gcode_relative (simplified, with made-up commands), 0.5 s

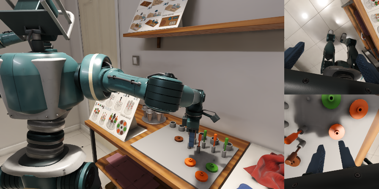R 85 -595 111, 0 0 -100, -97 26 1, 30. L 308 170 389, 0 0 -100, 0 -100 0, 110. Base. Camera -552 -432 511, 96 8 -28, 8 -100 -1

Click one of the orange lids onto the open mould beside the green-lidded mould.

T1 G91 G1 X-11.9 Y1.2 Z-31.0 A0.1 B0.4 C0.7 S29.8
